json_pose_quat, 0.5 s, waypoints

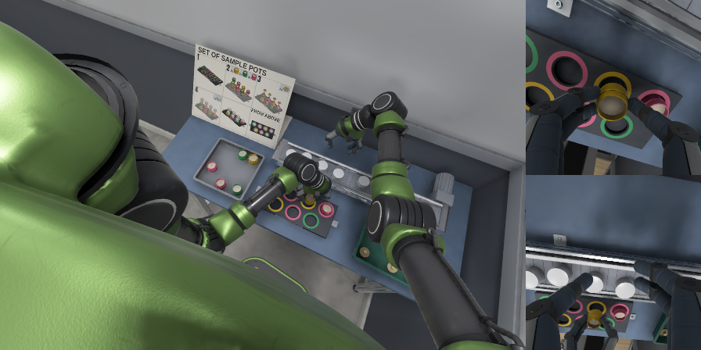R 636 58 151, 0 0 -100, 35 -94 0, 50, tips 0 -34 145, 12 33 147, -12 33 147. L 444 59 61, 0 0 -100, 42 -91 0, 32, tips 0 25 145, 12 -24 146, -12 -24 146. Base. Camera 86 34 928, 35 23 -91, 55 -84 0
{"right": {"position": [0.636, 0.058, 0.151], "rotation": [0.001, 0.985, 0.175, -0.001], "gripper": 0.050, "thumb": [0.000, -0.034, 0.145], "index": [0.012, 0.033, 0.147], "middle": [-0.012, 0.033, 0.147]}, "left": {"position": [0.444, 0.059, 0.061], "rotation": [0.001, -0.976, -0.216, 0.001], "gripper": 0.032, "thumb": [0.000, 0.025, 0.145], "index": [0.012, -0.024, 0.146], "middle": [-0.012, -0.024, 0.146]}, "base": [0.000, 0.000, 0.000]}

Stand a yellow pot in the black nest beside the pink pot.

{"right": {"thumb": [0.000, -0.035, 0.146]}, "left": {"position": [0.444, 0.059, 0.033], "gripper": 0.017, "thumb": [0.000, 0.013, 0.142], "index": [0.012, -0.014, 0.143], "middle": [-0.012, -0.014, 0.143]}}
